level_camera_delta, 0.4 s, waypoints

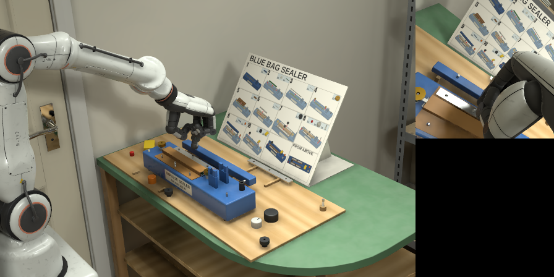R -90 840 1676, 2 100 2, 80 -3 60, 0, tips 34 66 118, 24 75 179, 9 62 108, -15 57 101, -32 55 90. Base. Camera 960, -2 44 90, 100 5 0

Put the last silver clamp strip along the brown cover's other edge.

R501496500t496497497i501492497m500500498r500501493l500500495 B500500500
